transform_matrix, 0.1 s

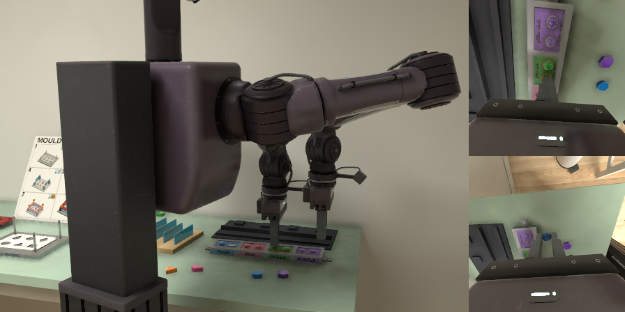R 379 -210 97, 0 0 -100, -97 -26 -1, 19. L 405 -70 41, 0 0 -100, -97 -26 0, 0. Base. Camera -706 -617 497, 84 51 -18, 51 -86 -1
right matrix: 0.260 -0.966 0.005 0.379 -0.966 -0.260 0.003 -0.210 -0.001 -0.005 -1.000 0.097; gripper: 0.019
left matrix: 0.261 -0.965 0.004 0.405 -0.965 -0.261 0.003 -0.070 -0.001 -0.005 -1.000 0.041; gripper: 0.000
base: 0.000 0.000 0.000

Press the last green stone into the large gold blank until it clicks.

right matrix: 0.260 -0.966 0.005 0.379 -0.966 -0.260 0.003 -0.210 -0.001 -0.005 -1.000 0.098; gripper: 0.016
left matrix: 0.261 -0.965 0.004 0.406 -0.965 -0.261 0.003 -0.070 -0.001 -0.005 -1.000 0.040
